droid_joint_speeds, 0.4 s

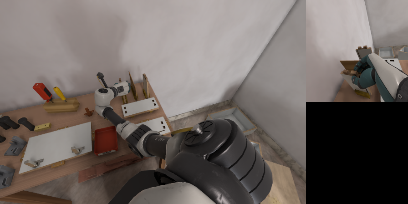R joints 34 3 52 -64 -70 152, 622 -417 174, 72 -43 -54, -48 -87 6, 18, tips 15 31 123, 21 63 125, 4 65 125, -12 66 122, -28 68 109. Torso joints 422. Base. Head -49 48. Camera 46 -63 723, 44 -50 -75, -75 -66 0

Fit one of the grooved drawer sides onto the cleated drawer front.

[0.17, 0.04, -0.46, -0.08, 0.15, 0.27, 0.76, -0.001, -0.019, 0.006, 0.000, 0.012, 0.002, 0.000, 0.004, 0.004, 0.000, 0.000, 0.000, 0.000, 0.000, 0.000, 0.000, 0.000, 0.000, 0.000, 0.00, 0.00]
